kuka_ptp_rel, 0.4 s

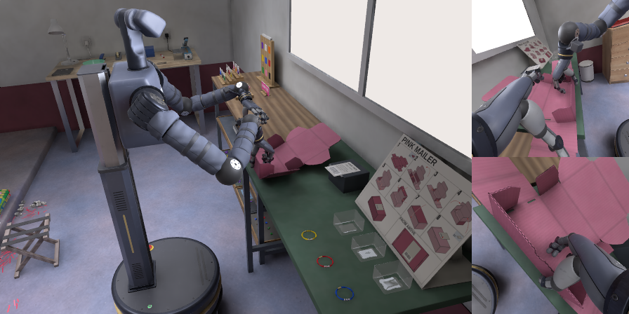R joints 46 22 -64 100 37 -86 45, 485 -34 806, -27 -8 -96, 91 31 -28, 50, tips 15 14 125, 24 79 125, 6 79 125, -10 41 64, -21 40 58. L joints 29 37 -19 91 98 -80 -39, 495 162 908, -20 -45 -87, -42 84 -34, 96, tips 15 36 106, 21 -130 107, 4 -131 108, -12 -131 105, -31 -125 83. Torso joints 683. Base. Camera 132 -1385 1601, 16 87 -47, 98 -21 -6

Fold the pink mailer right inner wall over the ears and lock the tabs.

R: PTP_REL {A1 -0.07, A2 0.06, A3 -0.02, A4 0.04, A5 -0.05, A6 0.06, A7 0.01}
R: GRIP(48.5)
R: SET_thumb({thumb_x -0.2, thumb_y -1.1, thumb_z -0.2})
L: PTP_REL {A1 -1.81, A2 0.29, A3 3.43, A4 -5.50, A5 3.94, A6 1.93, A7 7.34}
